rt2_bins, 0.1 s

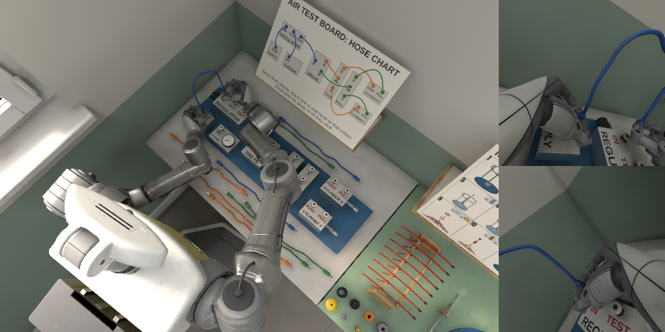R 660 289 828, -29 92 -28, 96 29 -6, 0, tips 18 40 121, 19 62 123, 7 49 68, -11 47 60. L 562 313 800, 85 1 -53, 3 -100 2, 0, tips 18 -41 120, 19 -61 122, 7 -48 68, -11 -47 60. Base. Camera 182 -265 2036, 22 23 -95, 56 -83 -7

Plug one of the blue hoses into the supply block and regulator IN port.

0 128 128 128 128 128 128 255 128 128 128 128 128 128 128 128 128 128 128 128 128 128 128 128 128 128 254 128 128 128 128 128 128 128 128 128 128 128 128 128 128 128
